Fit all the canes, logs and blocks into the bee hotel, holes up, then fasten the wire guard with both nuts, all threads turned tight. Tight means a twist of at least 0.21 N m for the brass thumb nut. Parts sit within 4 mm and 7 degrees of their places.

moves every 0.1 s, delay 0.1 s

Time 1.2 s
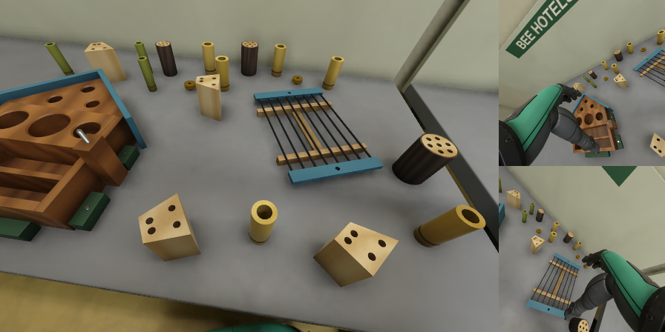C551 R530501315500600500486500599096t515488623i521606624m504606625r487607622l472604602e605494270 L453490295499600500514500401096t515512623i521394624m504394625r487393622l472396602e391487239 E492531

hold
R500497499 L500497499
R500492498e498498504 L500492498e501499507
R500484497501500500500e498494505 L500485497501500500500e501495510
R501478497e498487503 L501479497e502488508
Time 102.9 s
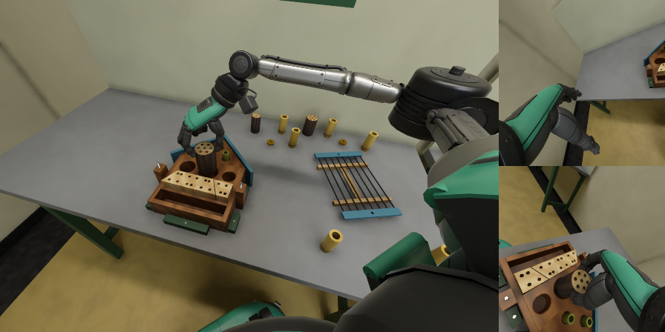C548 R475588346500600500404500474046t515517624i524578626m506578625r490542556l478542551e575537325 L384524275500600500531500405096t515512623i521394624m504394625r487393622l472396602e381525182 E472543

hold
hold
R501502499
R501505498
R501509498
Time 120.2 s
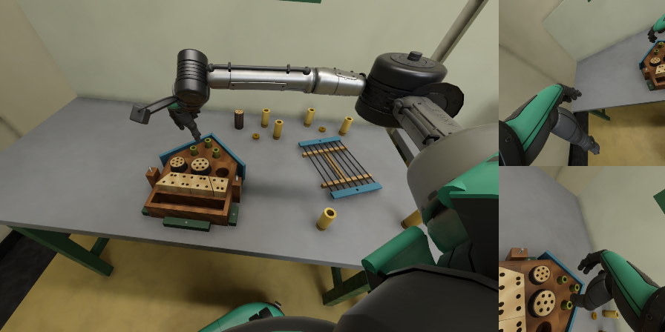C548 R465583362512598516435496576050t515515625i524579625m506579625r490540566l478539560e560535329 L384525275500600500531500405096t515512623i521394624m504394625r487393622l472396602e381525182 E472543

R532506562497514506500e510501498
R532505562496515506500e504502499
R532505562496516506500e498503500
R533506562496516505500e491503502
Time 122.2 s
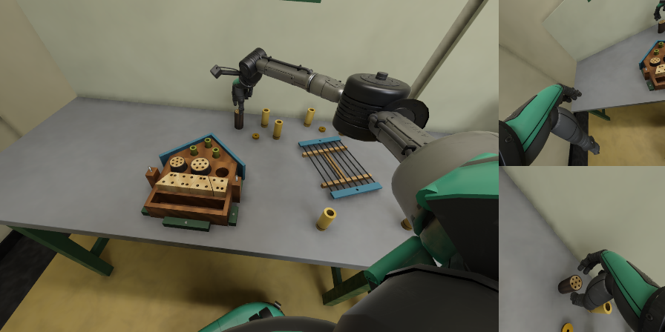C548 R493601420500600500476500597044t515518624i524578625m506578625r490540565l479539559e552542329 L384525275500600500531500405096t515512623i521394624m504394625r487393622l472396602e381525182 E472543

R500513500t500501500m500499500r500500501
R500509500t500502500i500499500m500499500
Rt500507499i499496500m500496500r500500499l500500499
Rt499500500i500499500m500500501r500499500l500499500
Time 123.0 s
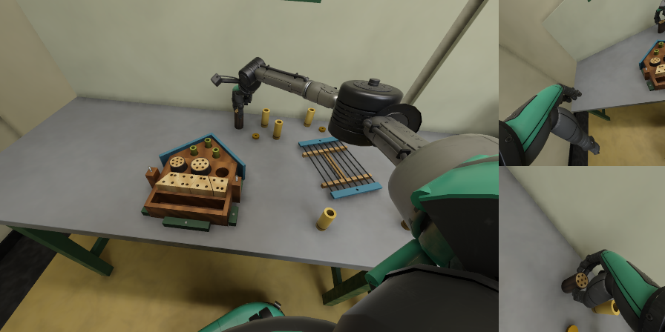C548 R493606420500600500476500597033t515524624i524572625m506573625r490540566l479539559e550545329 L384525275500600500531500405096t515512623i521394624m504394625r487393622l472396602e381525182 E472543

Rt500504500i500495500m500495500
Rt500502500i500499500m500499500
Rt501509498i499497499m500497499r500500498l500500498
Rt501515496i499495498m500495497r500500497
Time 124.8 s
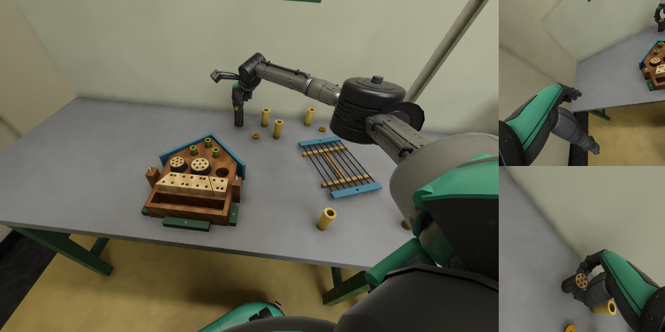C548 R493603420500600500476500597028t515526624i524569625m506570625r490542557l478542552e551544329 L384525275500600500531500405096t515512623i521394624m504394625r487393622l472396602e381525182 E472543

R499442494e512474502
R498441485e517475500
R495455466
R494474446
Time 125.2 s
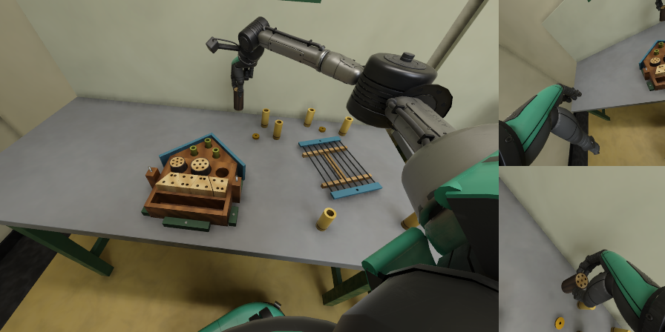C548 R493580416500600500476500597028t515526624i524569625m506570625r490542556l478542551e556535330 L384525275500600500531500405096t515512623i521394624m504394625r487393622l472396602e381525182 E472543

R493490435
R492496432
R491501431e525498492
R490502431e519497493
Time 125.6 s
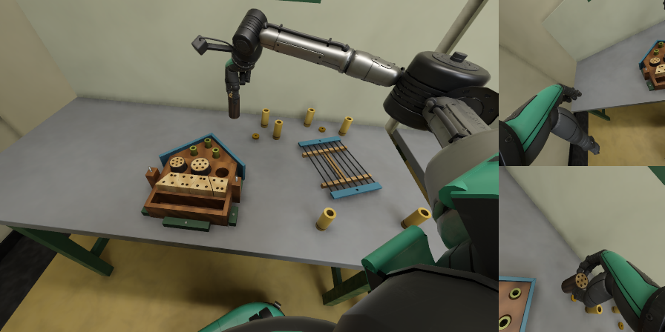C548 R490576390500600501476499597028t515526624i524569625m506570625r490542556l478542551e571533327 L384525275500600500531500405096t515512623i521394624m504394625r487393622l472396602e381525182 E472543

R491501431e512498495
R491501432e507499497
R492506433
R492512439499500499500
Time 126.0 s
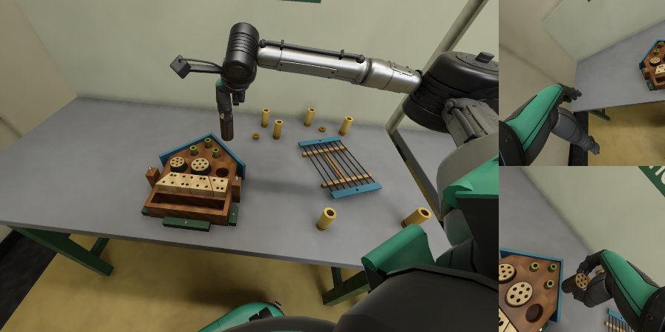C548 R486576362499600501476499597028t515526624i524569625m506570625r490542556l478542551e577532324 L384525275500600500531500405096t515512623i521394624m504394625r487393622l472396602e381525182 E472543

R494522455
R496530474
R498526489
R499517496
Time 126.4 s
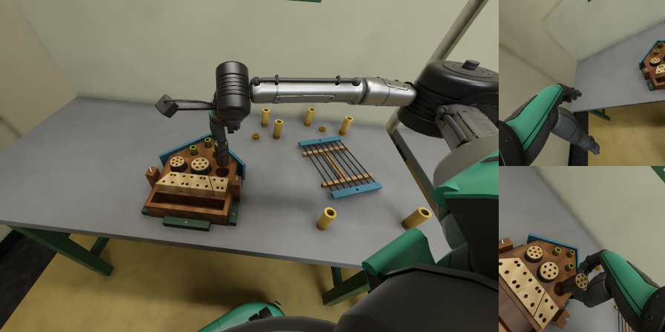C548 R485585346500600500476500597028t515526624i524569625m506570625r490542556l478542551e577535325 L384525275500600500531500405096t515512623i521394624m504394625r487393622l472396602e381525182 E472543

R500508499
R500504500
hold
R500501500
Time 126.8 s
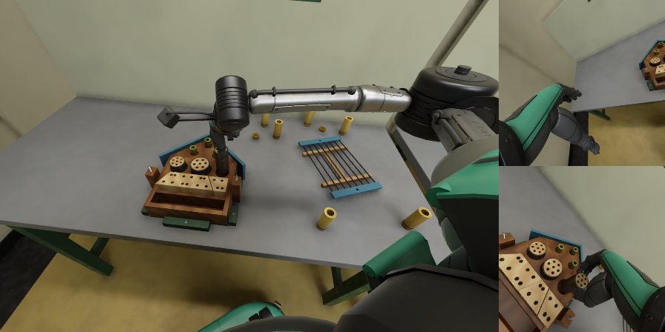C548 R484588346500600500476500597028t515526624i524569625m506570625r490542556l478542551e576537324 L384525275500600500531500405096t515512623i521394624m504394625r487393622l472396602e381525182 E472543

hold
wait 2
R499501500500500501500
R499504499500500502500
R499509499
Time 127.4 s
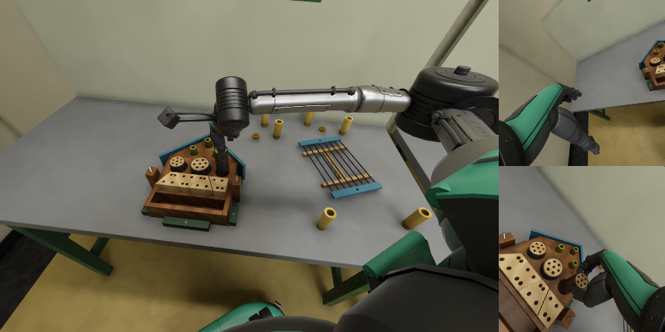C548 R484589346500600500476500597028t515526624i524569625m506570625r490542556l478542551e577537324 L384525275500600500531500405096t515512623i521394624m504394625r487393622l472396602e381525182 E472543

R500513500
R500519501e499503500
R500524500
R500524500
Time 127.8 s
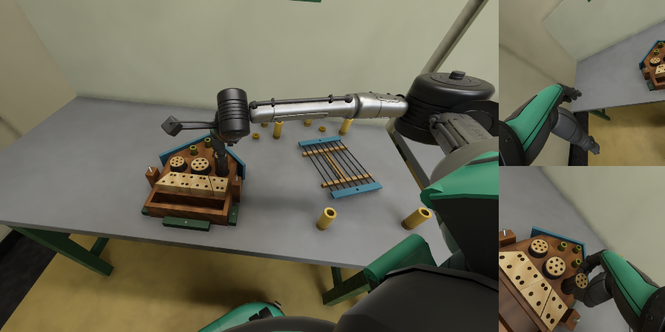C548 R484594346499600499476500597028t515526624i524569625m506570625r490542556l478542551e577539324 L384525275500600500531500405096t515512623i521394624m504394625r487393622l472396602e381525182 E472543

R500522499
R500515500
R500508500
hold
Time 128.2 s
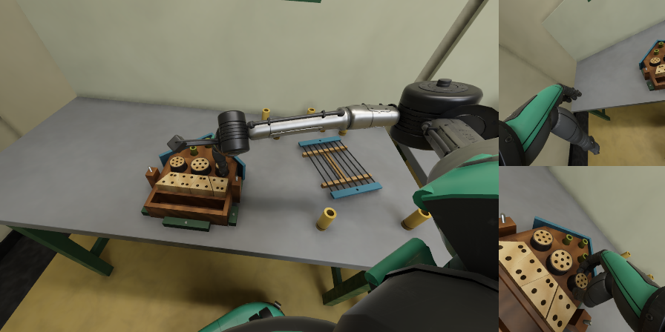C548 R484603346499600500476500597028t515526624i524569625m506570625r490542556l478542551e576542324 L384525275500600500531500405096t515512623i521394624m504394625r487393622l472396602e381525182 E472543

R501501500
hold
R500500500
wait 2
Rt500511498i500494499m500494499r500501500
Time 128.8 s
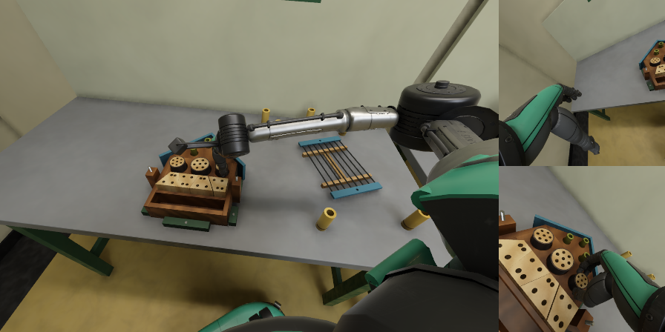C548 R484604346499600500476500597028t515526624i524569625m506570625r490542556l478542551e576542324 L384525275500600500531500405096t515512623i521394624m504394625r487393622l472396602e381525182 E472543

Rt500504500i500498500m500498500r500501500
Rt500499500i500501500m500501500r500499500
Ri499502500r500499500
Rt500499500i500502500m500502500
Rt500498500i500503500m500503500
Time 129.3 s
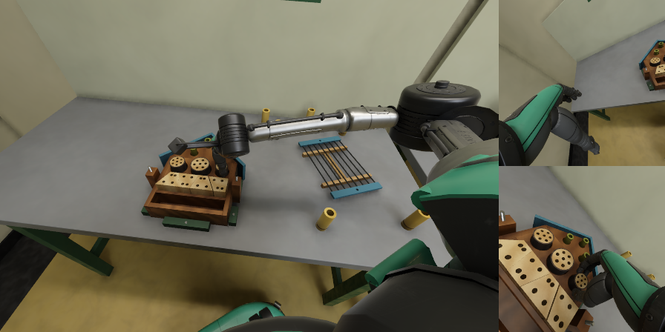C548 R484604346499600500476500597031t515524624i524570625m507571625r490542556l478542551e576542324 L384525275500600500531500405096t515512623i521394624m504394625r487393622l472396602e381525182 E472543

Rt500496500i500503500m500504500
Rm500502500r500500501l500499501
Rt500497500r500498503
Rt500498500i500501500r500499506l500499504
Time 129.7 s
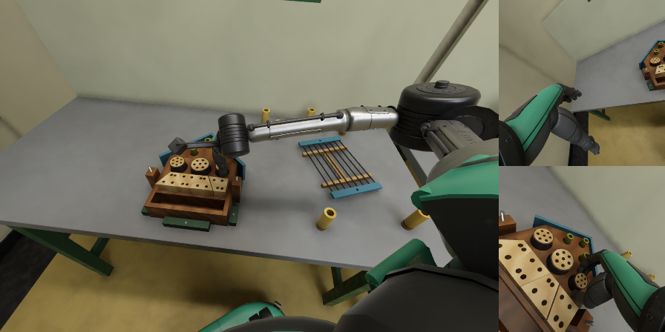C548 R484604346499600500476500597038t515521624i524574625m507575625r490542556l478541551e576542324 L384525275500600500531500405096t515512623i521394624m504394625r487393622l472396602e381525182 E472543

R500498500l501499503
R500491500r500500503l501499506
R501481502t500498500i500502500m500502500r500500502
R506468511r500500502l501500504
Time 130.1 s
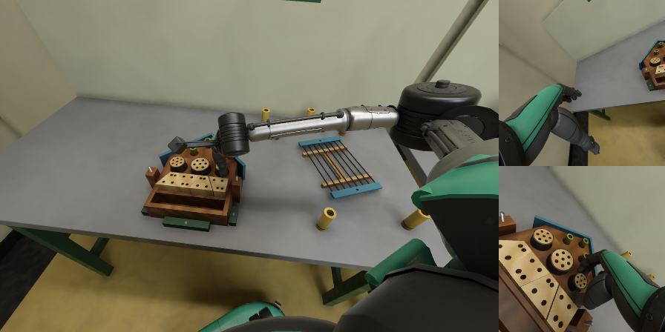C548 R484603346499600500476500597040t515519624i524575625m507575625r490541562l478540555e576542324 L384525275500600500531500405096t515512623i521394624m504394625r487393622l472396602e381525182 E472543

R512461523i500501500r500500502
R520469541r500500502e518485493
R526484555r500500502e518489492
R530495563e514493493
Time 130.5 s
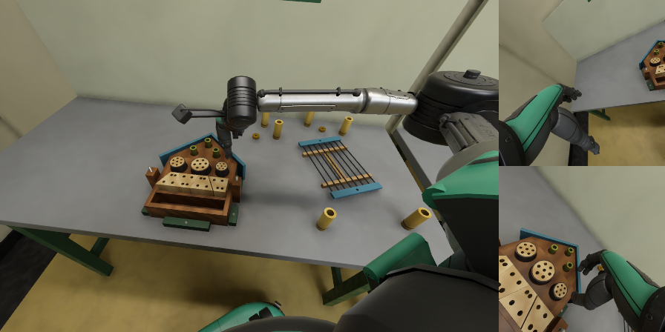C548 R488590355499600500476500597043t515518624i524576625m507576625r490540565l479539559e581537323 L384525275500600500531500405096t515512623i521394624m504394625r487393622l472396602e381525182 E472543

R531499564
R531499564
R530500564
R530500564
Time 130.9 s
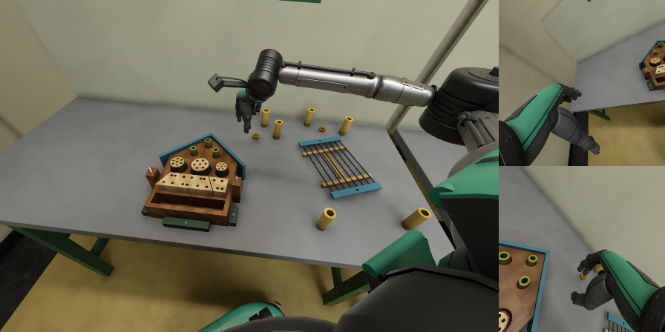C548 R500589381499600499476501597043t515518624i524576625m507577625r490540566l479540559e585535320 L384525275500600500531500405096t515512623i521394624m504394625r487393622l472396602e381525182 E472543

R530500564501500499500
R530502563
R528505560e475501511
R523513549
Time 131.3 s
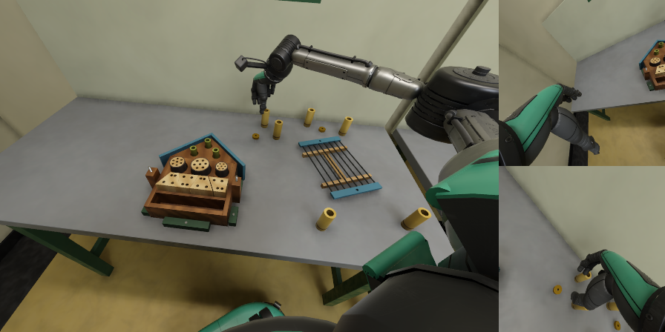C548 R513589407500600499476501597043t515518624i524576625m507577625r490540566l479540559e579536323 L384525275500600500531500405096t515512623i521394624m504394625r487393622l472396602e381525182 E472543

R517518536
R509519520
R503514508
R500508501
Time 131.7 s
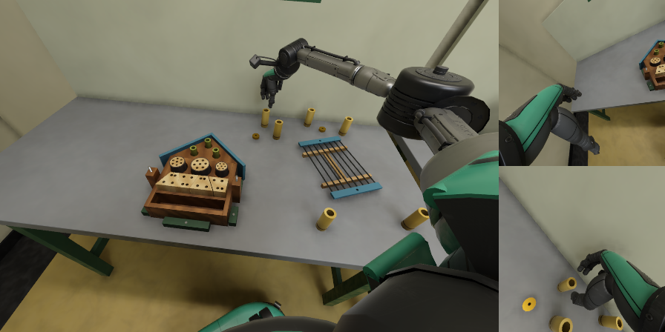C548 R520595423500600499476501597043t515518624i524576625m507577625r490540566l479540559e570538327 L384525275500600500531500405096t515512623i521394624m504394625r487393622l472396602e381525182 E472543

R500505500
hold
hold
hold
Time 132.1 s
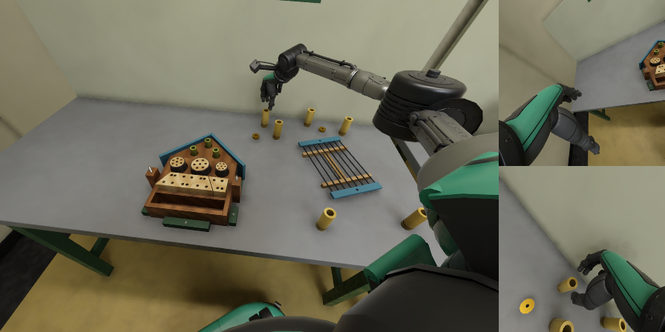C548 R520597423500600500476500597043t515518624i524576625m507577625r490540566l479540559e569539327 L384525275500600500531500405096t515512623i521394624m504394625r487393622l472396602e381525182 E472543

R500500499
hold
R500500500
hold
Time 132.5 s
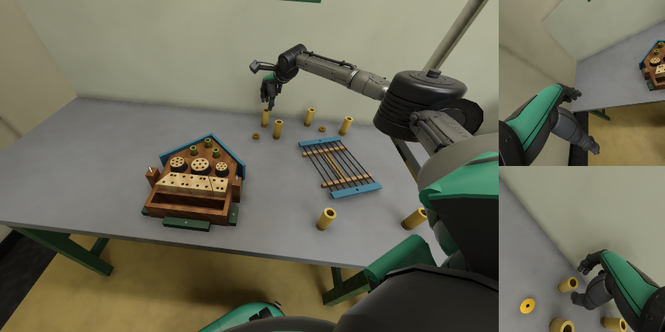C548 R520597423500600500476500597043t515518624i524576625m507577625r490540566l479540559e569539327 L384525275500600500531500405096t515512623i521394624m504394625r487393622l472396602e381525182 E472543

hold
R499505500
R499511500t501505500i500498500m500498500r500500499
R499516500t500502500r500499500
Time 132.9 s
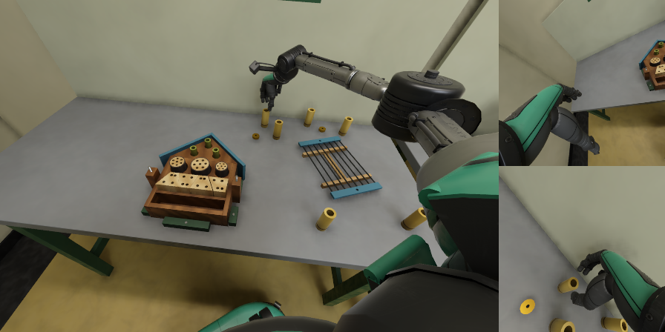C548 R520599423500600500476500597043t515518624i524576625m507577625r490540566l479540559e569540327 L384525275500600500531500405096t515512623i521394624m504394625r487393622l472396602e381525182 E472543

R500517500t500502500i500499500
R500514500t500506499i500496499m500497499r500500499l500500499
R500509500t500503500i500496500m500496500r500501500l500499500
R500504500t500503500i500498500m500498500
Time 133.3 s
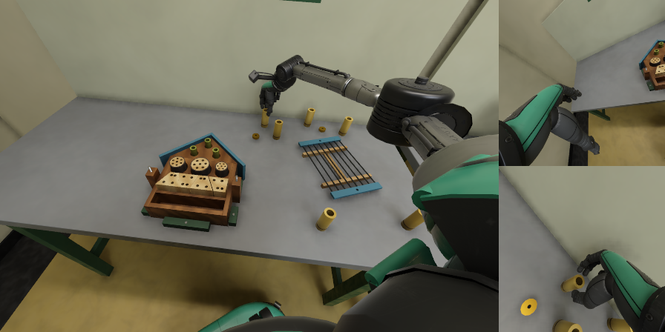C548 R520605423500600500476500597035t515523624i524573625m507573625r490540565l479540559e567542327 L384525275500600500531500405096t515512623i521394624m504394625r487393622l472396602e381525182 E472543

R500501500t500499501r500500501l500500501
Rt500501500i500499500m500499500
Rt501506499i500496500m500496500r500500498l500501498
Rt500505500m500495500r500500501l501500500
Rt500504500i500496500m500495500r500500501
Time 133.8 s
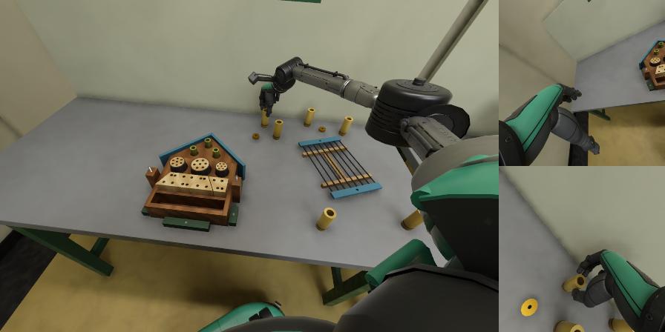C548 R520606424500600500476500597030t515525624i524570625m507571625r490540566l479539559e567543327 L384525275500600500531500405096t515512623i521394624m504394625r487393622l472396602e381525182 E472543

Rt500498500i500495500m500495500r500500501
Rt500498500m500501500
Rt500503500i500500499m500499500
Rt501511498i500500499m500497499r500500498l500500499
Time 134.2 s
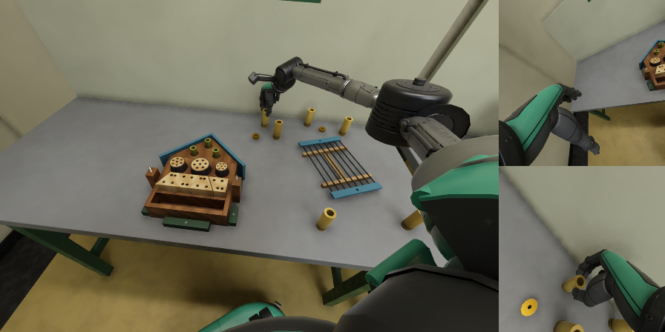C548 R520605424500600500476500597026t515525624i524565625m507566625r490540566l479539560e567543327 L384525275500600500531500405096t515512623i521394624m504394625r487393622l472396602e381525182 E472543

Rt501513497i499499499m500495498r500500497l500500497
Rt500508498m500496498r500500497
Rt500508498i499496499m499495498r500500497l501500497
Rr500500497
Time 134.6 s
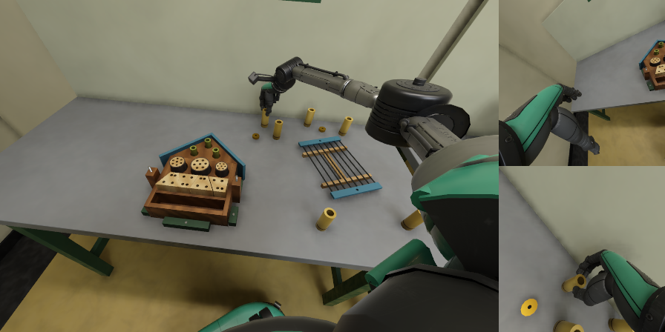C548 R520606424500600500476500597023t516529624i523567625m507567625r490540564l479539557e567543327 L384525275500600500531500405096t515512623i521394624m504394625r487393622l472396602e381525182 E472543

Rr500500497l501500498
Rr500500497l500500498
Rm500494498l500500498
Rt500509498r500501497l500500498
Rl500501498
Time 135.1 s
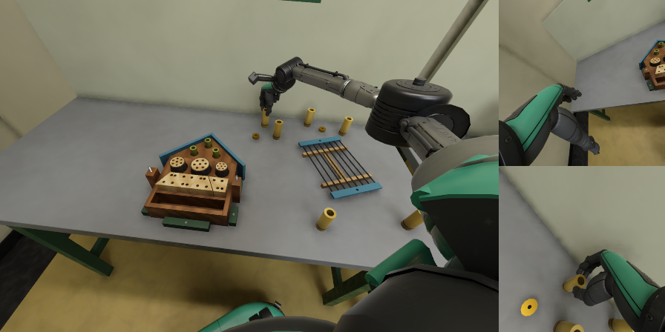C548 R520606424500600500476500597023t515529624i523567625m506567625r490540559l479539554e567543327 L384525275500600500531500405096t515512623i521394624m504394625r487393622l472396602e381525182 E472543

Ri500496499
R500499500t500510497r499501499l500501499
R500494500i500495499l500501499
R500486500r500501499
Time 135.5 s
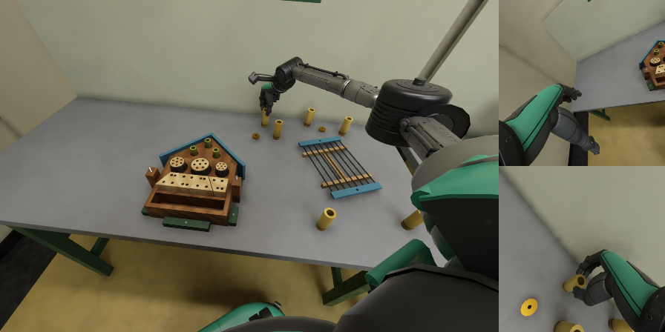C548 R520605424500600500476500597023t515529624i524566625m506567625r490541557l479540552e567543327 L384525275500600500531500405096t515512623i521394624m504394625r487393622l472396602e381525182 E472543

R500470500m500493498r500501499l500501499
R500456499e508481499
R497443496t500511497r500501499
R493441489i499496499
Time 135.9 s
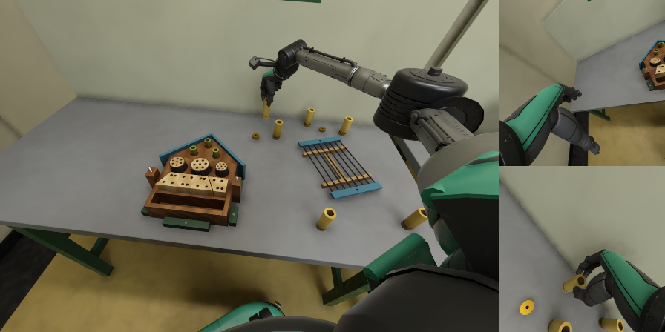C548 R520592423500600500476500597023t515529624i524566625m506567625r490542556l478542551e569539327 L384525275500600500531500405096t515512623i521394624m504394625r487393622l472396602e381525182 E472543

R480454474
R470473459
R462489449e514493495
R460496446
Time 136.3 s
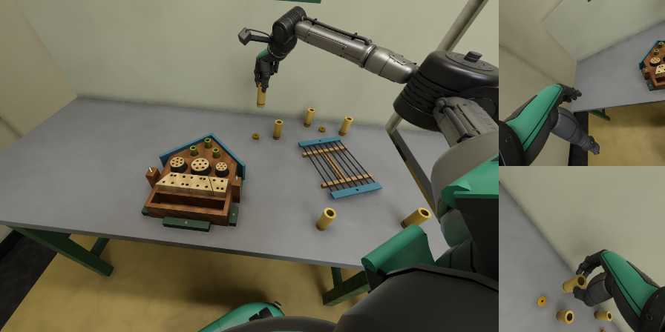C548 R511576411500600500476500597023t515529624i524566625m506567625r490543556l478542551e574532325 L384525275500600500531500405096t515512623i521394624m504394625r487393622l472396602e381525182 E472543

R459500445
R459501445
R459500445
R459501445e488497505
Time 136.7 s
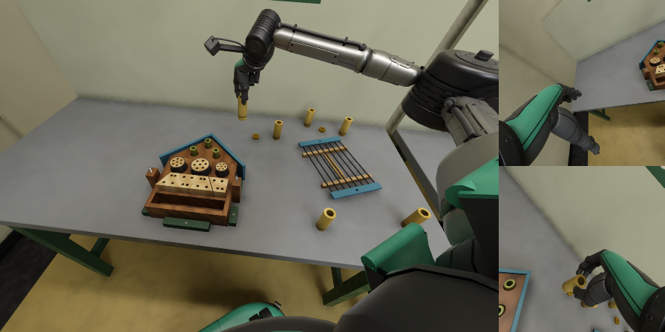C547 R495576389500600501476499597023t515529624i524566625m506567625r490543556l478542551e577531324 L384525275500600500531500405096t515512623i521394624m504394625r487393622l472396602e381525182 E472543

R459501445e482496507
R459500445e477497508
R459500446e474498508
R460500446
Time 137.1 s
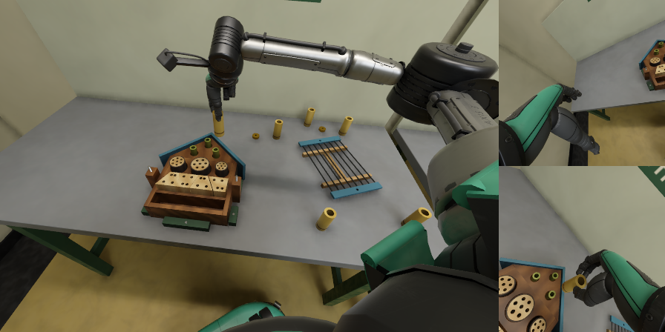C548 R478575367500600501476499597023t515529624i524566625m506567625r490543556l478542551e571530327 L384525275500600500531500405096t515512623i521394624m504394625r487393622l472396602e381525182 E472543

R460500446
R460500445
R460500445e454497504
R460501446e450497501
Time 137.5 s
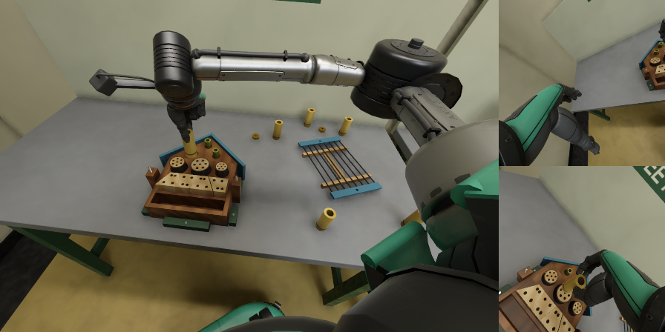C548 R462576345500600500476499597023t515529624i524566625m506567625r490543556l478542551e556530330 L384525275500600500531500405096t515512623i521394624m504394625r487393622l472396602e381525182 E472543

R462504448e450499498
R465510452e452504495
R477521468
R489529485t502511497m500493497
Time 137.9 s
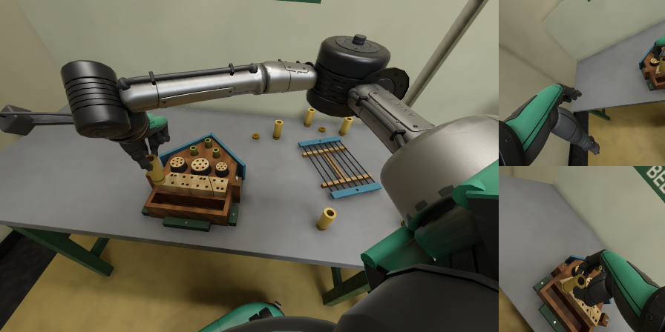C548 R447578325500600501476499597023t515529624i524566625m506567625r490543556l478542551e537530329 L384525275500600500531500405096t515512623i521394624m504394625r487393622l472396602e381525182 E472543

R498526497499500500500
R500516500
R501507501
R500503500
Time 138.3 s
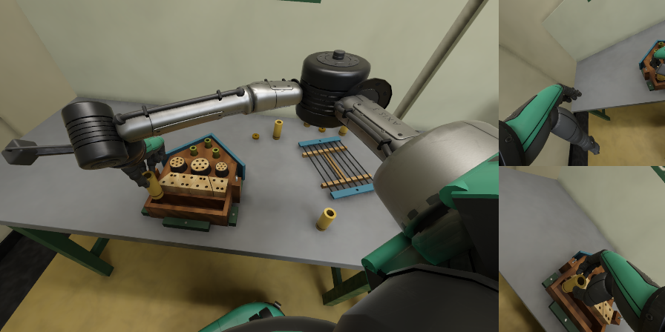C548 R446587322500600500476500597023t516528624i524566625m506566625r490543556l478542551e532535328 L384525275500600500531500405096t515512623i521394624m504394625r487393622l472396602e381525182 E472543

R500502500
hold
hold
Rt500512497
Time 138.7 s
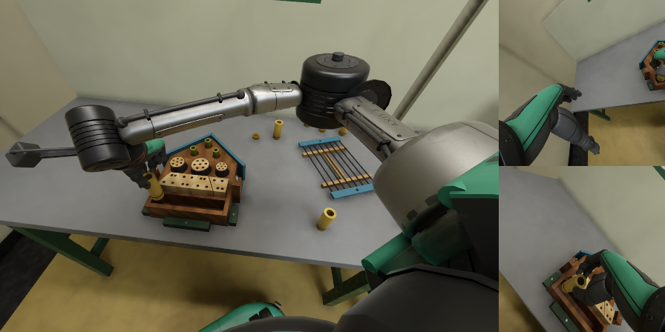C548 R446588323500600500476500597022t516528624i524566625m506566625r490543556l478542551e532535328 L384525275500600500531500405096t515512623i521394624m504394625r487393622l472396602e381525182 E472543

hold
hold
R501501500501500501500
R501504500
R501509499501500501500
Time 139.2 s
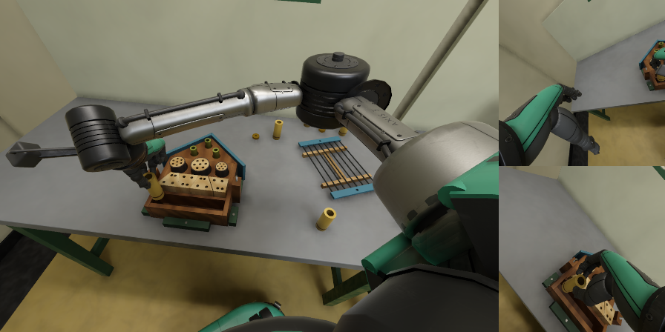C548 R446588323500600500476500597022t516529624i524566625m506566625r490543556l478542551e533536328 L384525275500600500531500405096t515512623i521394624m504394625r487393622l472396602e381525182 E472543

R501513499
R500516500
R499517501e498506499
R499518500e498505499
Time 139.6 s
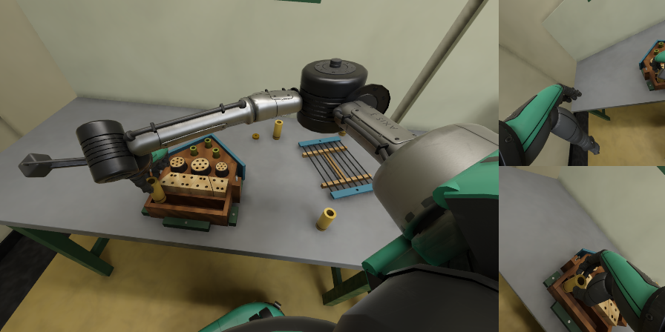C548 R446593323499600501476499597022t515529624i524566625m506566625r490543556l478542551e533538328 L384525275500600500531500405096t515512623i521394624m504394625r487393622l472396602e381525182 E472543

R498517500e498505499
R499511500
hold
hold
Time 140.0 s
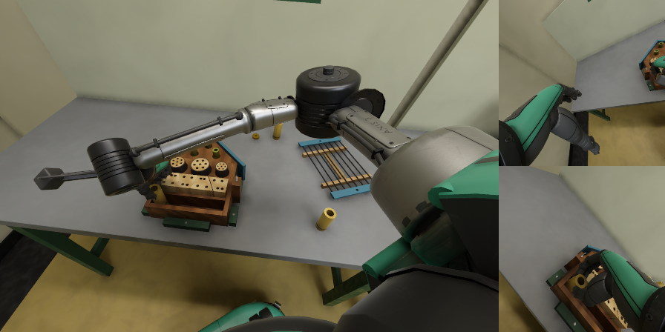C548 R446600323499600501476499597022t515529624i524566625m506566625r490543556l478542551e532540328 L384525275500600500531500405096t515512623i521394624m504394625r487393622l472396602e381525182 E472543

Rt499511497
hold
hold
Rt500506499i499498500m500496499
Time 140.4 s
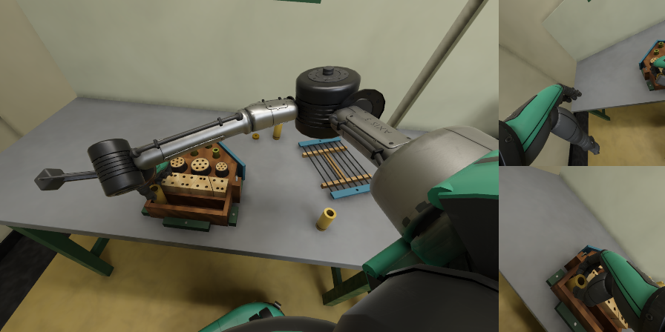C548 R446600323499600501476499597023t515529624i524566625m506567625r490543556l478542551e532540328 L384525275500600500531500405096t515512623i521394624m504394625r487393622l472396602e381525182 E472543

Rt501500500i500501500m500499500
Rt501499500m500501500
Rt501499500i500502500m500502500
Rt500498500i500502500m500502500
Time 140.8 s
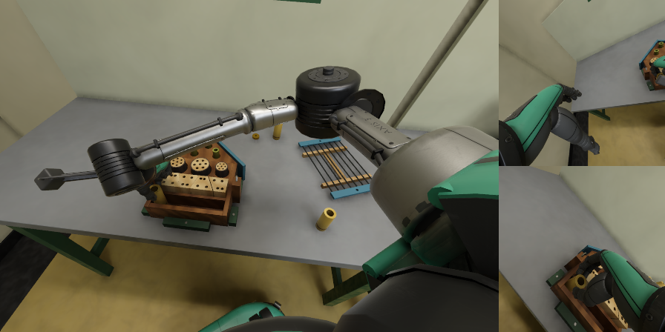C548 R446600323499600501476499597025t515527624i524567625m506568625r490543556l478542551e532540328 L384525275500600500531500405096t515512623i521394624m504394625r487393622l472396602e381525182 E472543

Ri500502500m500502500
Rt500498500r500500501l500500501
Rt500498500r500500503l500499504
R501495500t500498500i500501500r500499504l500499503
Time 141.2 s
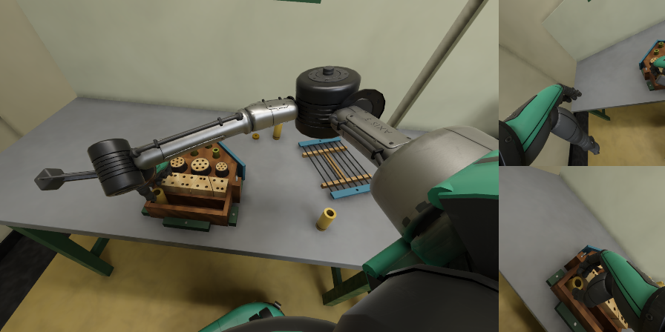C548 R446600323499600501476499597029t515525624i524569625m506570625r490543556l478542551e532540328 L384525275500600500531500405096t515512623i521394624m504394625r487393622l472396602e381525182 E472543

R501487500r500498507l501498505
R509479507501502500500t500494500i500506500m500505500r500499504l500500503
R523473519502506500500t500494500i500506500m500506500r499501503l500500503
R538477532503510501500r500500502l500500502e536487506
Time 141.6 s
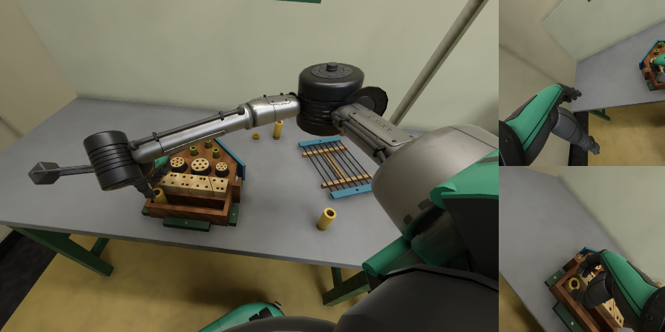C548 R447595324499600501477498597033t515523624i524571625m506571625r490541563l478540556e533538328 L384525275500600500531500405096t515512623i521394624m504394625r487393622l472396602e381525182 E472543

R548486541503513501500r500500502e545490505
R553496544504515501500e549494502
R554499545504517502500r500499501l501500501
R553499545505518503500r500499501
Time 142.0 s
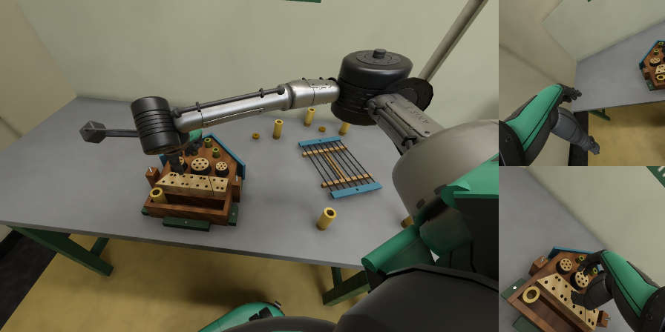C548 R464589339498600506494494600043t515518624i524576625m506576625r490541565l478540558e550534330 L384525275500600500531500405096t515512623i521394624m504394625r487393622l472396602e381525182 E472543

R553500545504518502500
R553500545505519503500r500500501l500499501e539498491
R553500545505519503500e537498489
R554500545505520504500e534499488
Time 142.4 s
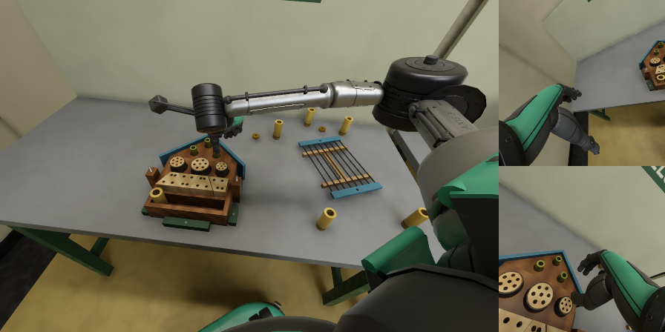C548 R486589358496599513519488597043t515518624i524576625m506576625r490540566l479540559e568535327 L384525275500600500531500405096t515512623i521394624m504394625r487393622l472396602e381525182 E472543

R554500544505520504500e529500488
R553501544505520505500e525500489
R553500544505520505500e522500489
R553500545504520506500e518501490
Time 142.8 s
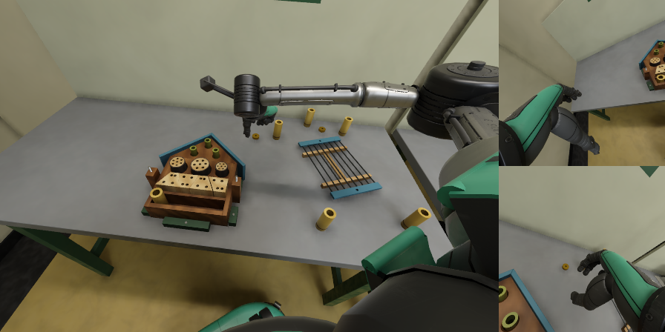C548 R508589376494598521546484587043t515518624i524576625m506576625r490540566l479539560e581534323 L384525275500600500531500405096t515512623i521394624m504394625r487393622l472396602e381525182 E472543

R553499545504519506500e515500491
R553500544504519506500e510501494
R553499544505518506500e508501495
R553500545504517507500e506501496
